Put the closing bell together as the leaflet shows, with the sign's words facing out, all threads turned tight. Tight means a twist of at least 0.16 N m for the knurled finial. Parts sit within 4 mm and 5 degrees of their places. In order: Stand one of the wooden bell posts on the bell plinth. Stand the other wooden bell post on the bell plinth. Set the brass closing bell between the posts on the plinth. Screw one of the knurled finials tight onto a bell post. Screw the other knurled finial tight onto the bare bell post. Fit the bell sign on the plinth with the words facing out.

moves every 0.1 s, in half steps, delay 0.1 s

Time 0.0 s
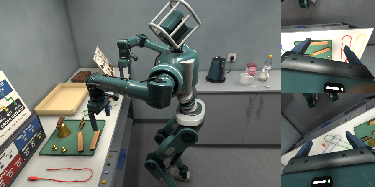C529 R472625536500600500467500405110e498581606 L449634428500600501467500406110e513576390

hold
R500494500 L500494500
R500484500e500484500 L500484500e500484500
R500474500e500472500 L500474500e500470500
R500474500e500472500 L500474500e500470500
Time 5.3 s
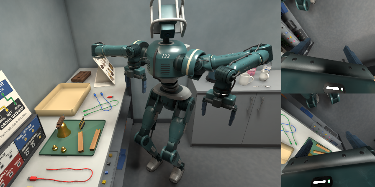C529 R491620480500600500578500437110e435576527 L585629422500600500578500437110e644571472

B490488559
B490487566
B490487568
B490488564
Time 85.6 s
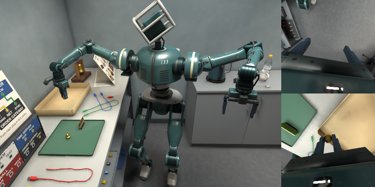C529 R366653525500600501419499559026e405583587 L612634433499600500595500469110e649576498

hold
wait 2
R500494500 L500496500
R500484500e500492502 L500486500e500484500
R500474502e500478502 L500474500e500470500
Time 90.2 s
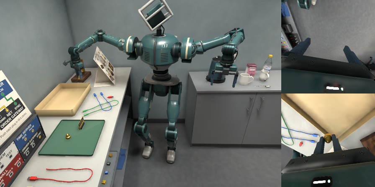C529 R373648593500600501419500559026e412579656 L619629502499600500595500469110e656571567

B491495500
B491495499
B492495499
B492495500
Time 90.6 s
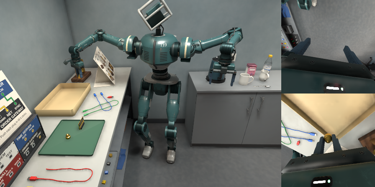C529 R372648598500600501419500559026e411579661 L618629506499600500595500469110e655571571

B493495500
B493496500
B494497500
B495498500
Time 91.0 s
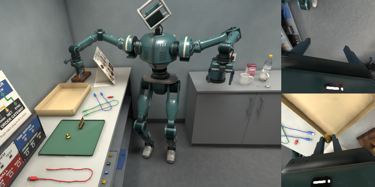C529 R371648602500600501419500559026e410579664 L617629510500600500595500469110e655571575

B497498500
hold
B499499500
hold
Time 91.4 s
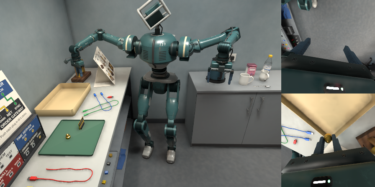C529 R371648603500600501419500559026e410579665 L617629511500600500595500469110e654571576

hold
hold
R494496520500502500500
R488492544500504500500
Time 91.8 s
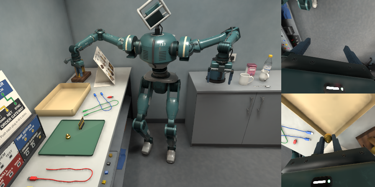C529 R370647604500600501420500560026e411578666 L617629511500600500595500469110e654571576

R482484570500508500500
R478480588500512500500
R472476604500516500500
R470472614500518500500
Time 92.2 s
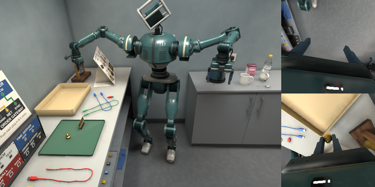C529 R366643623500600501425500567026e419573674 L617629511499600500595500469110e654571576

R470470618500520500500e540490536
R468470620502522500500e534496530
R468472618502524500500
R470474616502524500500
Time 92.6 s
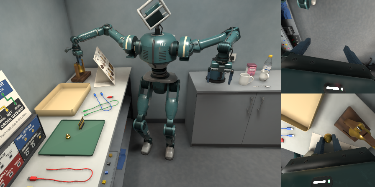C529 R359637649501600501437500578026e426571680 L617629511499600500595500469110e654571576

R470474618502524502500
R468476620500524502500
R468482618500524500500
R470488612502524500500
